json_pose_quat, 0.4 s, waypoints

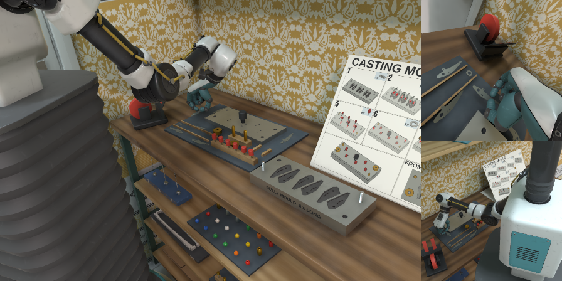R 494 -223 35, -6 2 -100, 21 98 1, 0, tips 17 35 106, 18 56 109, 7 44 67, -10 41 60, -22 40 54. Base. Camera -503 -700 522, 80 36 -48, 35 -93 -10
{"arm": {"position": [0.494, -0.223, 0.035], "rotation": [0.030, -0.107, -0.994, -0.007], "gripper": 0.000, "thumb": [0.017, 0.035, 0.106], "index": [0.018, 0.056, 0.109], "middle": [0.007, 0.044, 0.067], "ring": [-0.010, 0.041, 0.060], "little": [-0.022, 0.040, 0.054]}, "base": [0.000, 0.000, 0.000]}

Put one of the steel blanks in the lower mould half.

{"arm": {"position": [0.463, -0.285, 0.050], "rotation": [0.016, -0.323, -0.946, 0.002], "thumb": [0.018, 0.038, 0.105], "index": [0.019, 0.054, 0.107], "middle": [0.006, 0.044, 0.067], "little": [-0.021, 0.041, 0.054]}}
